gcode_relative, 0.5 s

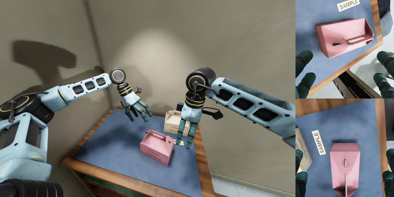R 457 15 254, 0 0 -100, -100 2 0, 112, tips 19 -66 131, 19 66 131, -19 67 131, -19 -66 131. L 455 232 245, -1 -50 -87, -18 -85 49, 89, tips 19 53 131, 19 -53 131, -19 -53 131, -19 53 131. Base. Camera 135 40 584, 77 36 -53, 43 -90 0

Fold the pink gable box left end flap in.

M2
